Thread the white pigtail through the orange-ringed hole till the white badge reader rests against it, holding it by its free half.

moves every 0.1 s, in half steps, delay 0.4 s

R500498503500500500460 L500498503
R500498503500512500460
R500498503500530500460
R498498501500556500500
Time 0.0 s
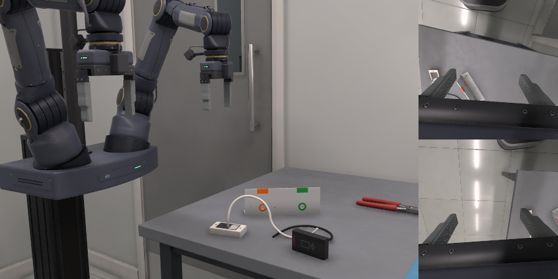C508 R450517460500600500551500586110e388445505 L506521550500600500551500586110e468444616

R498498501500578500500
R500498503500590500460
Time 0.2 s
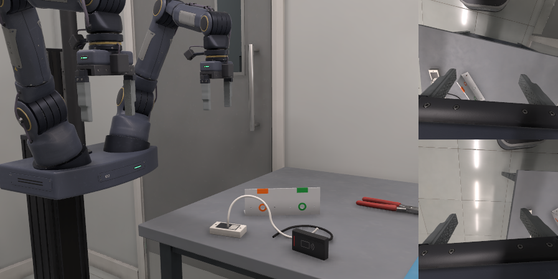C508 R451517460500600500552500586110e388445505 L507521550500600500551500586110e468444616

R498498504500596500460
R498498504500596500460
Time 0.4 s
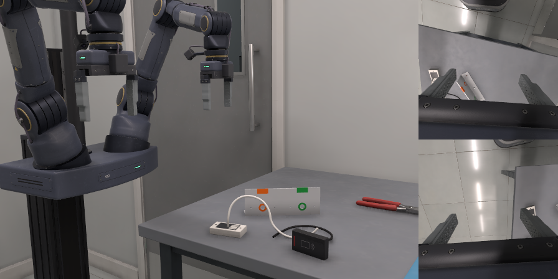C508 R451517460500600500563500577108e388445505 L507521550500600500551500586110e468444616

R498498501500594500462
R498498501500594500500
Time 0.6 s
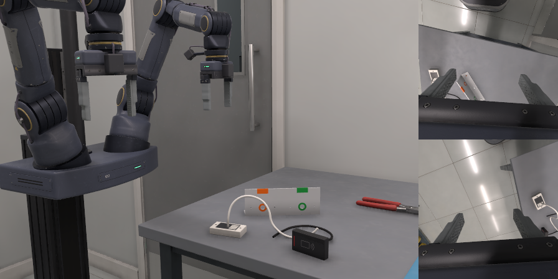C508 R451517459500600501584500555079e389444505 L507521550500600500551500586110e468444616

R498500501498594501500 L498500501
R512506503499576498500
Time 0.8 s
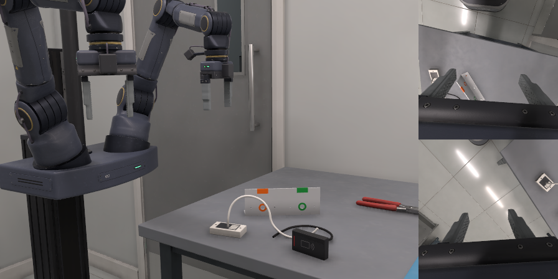C508 R450517460500600501599500513053e389444507 L507521550500600500551500586110e468444616

R535516506501546494500
R559528508504530492500
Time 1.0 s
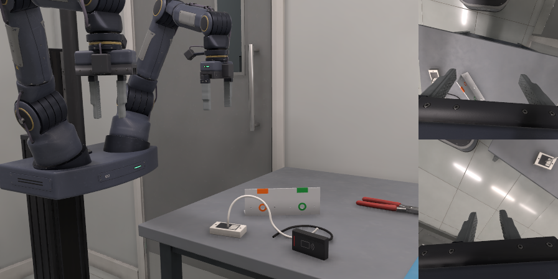C508 R451517459500600501598500479030e390444507 L507521550500600500551500586110e468444616

R579538508504530489500
R592544508505534486500
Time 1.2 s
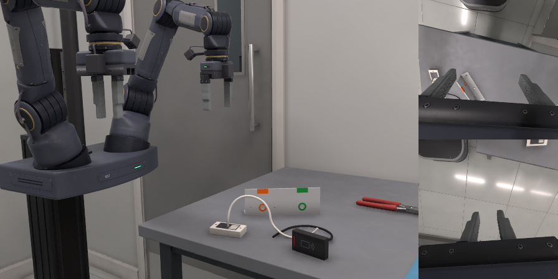C508 R452518460500600500587500451030e391443508 L506521550500600500551500586110e468444616

R596548510505536484500
R594546509503536485500
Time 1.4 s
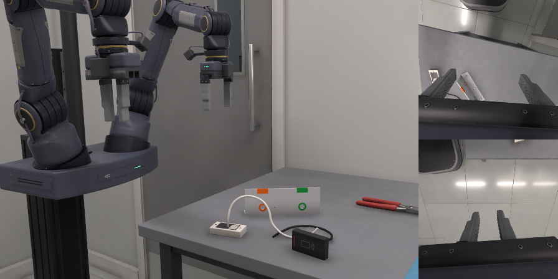C508 R457521460503600501581498441030e395445507 L506521550500600500551500586110e468444616

R594546509503536485500
R597546509503536485500
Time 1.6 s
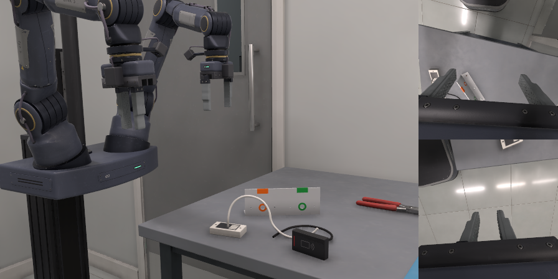C508 R465524460506600502575497434030e398446506 L507521550500600500551500586110e468444616

R596546507505536484500
R596544507506536485500
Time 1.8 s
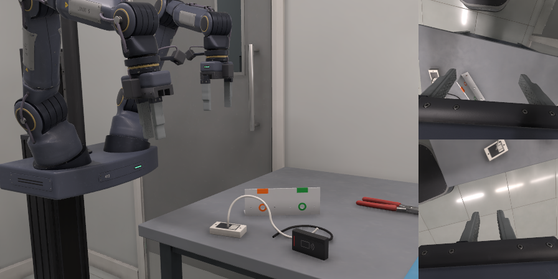C508 R477531461513599503563494422030e408450503 L507521550500600500551500586110e468444616

R594546509505536486500
R594546509503536485500
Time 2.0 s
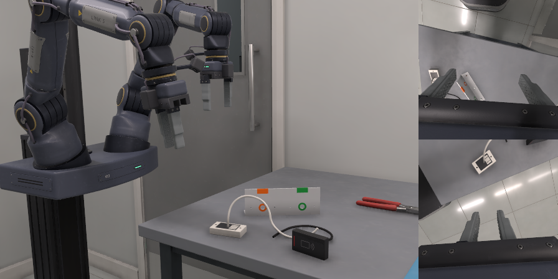C508 R485535462517599502554493416030e411452503 L507521550500600500551500586110e468444616

R592544505503536485500
R596544505503538485500
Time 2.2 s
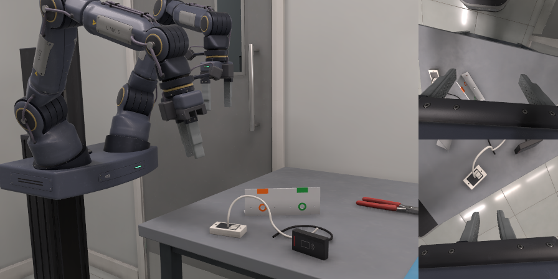C508 R495540462523597502542492410030e418456502 L507521550500600500551500586110e468444616

R595544506503536485500
R595548506503536485500
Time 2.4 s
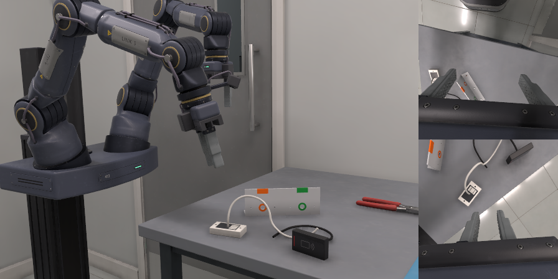C508 R505545463527596500529492405030e425461502 L507521550500600500551500586110e468444616

R591552504503536485500
R589556505503536485500
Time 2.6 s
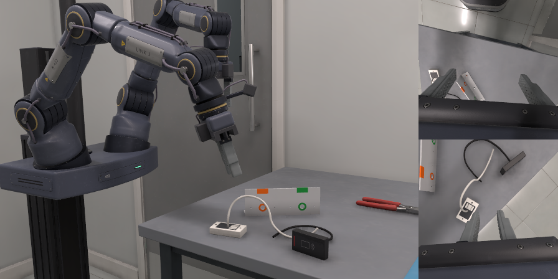C508 R515550463532595498516493402030e432466502 L507521550500600500551500586110e468444616

R588562503505534486500
R575560503503528488500
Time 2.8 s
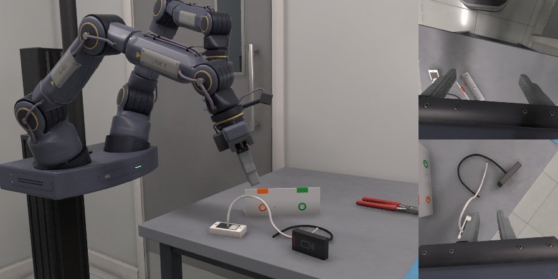C508 R526555464536593495502494400030e439472504 L507521550500600500551500586110e468444616

R558552501502522489500
R536530501500514493500
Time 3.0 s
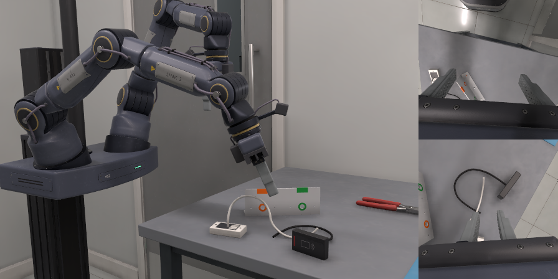C508 R538563464540591490485496401030e449485506 L507521550500600500551500586110e468444616

R513512500500506497500
hold
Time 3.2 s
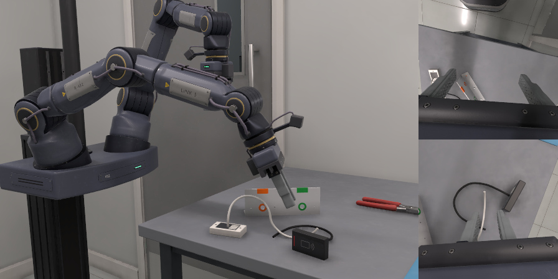C508 R545568464542590488476498403030e452491507 L507521550500600500551500586110e468444616

hold
hold
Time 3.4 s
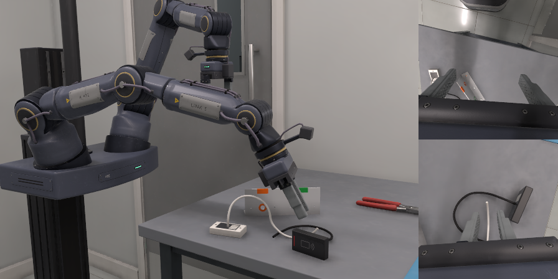C508 R551573464544589486469500405030e456502508 L507521550500600500551500586110e468444616

hold
R497496502
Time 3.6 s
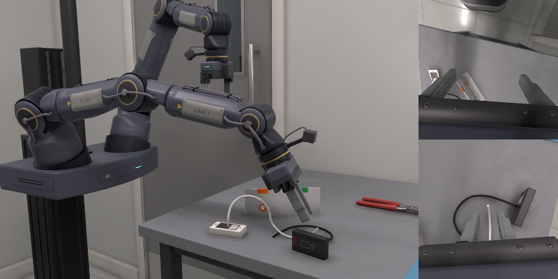C508 R552574464544588485468500405030e457506508 L507521550500600500551500586110e468444616

R495496504
R494496505
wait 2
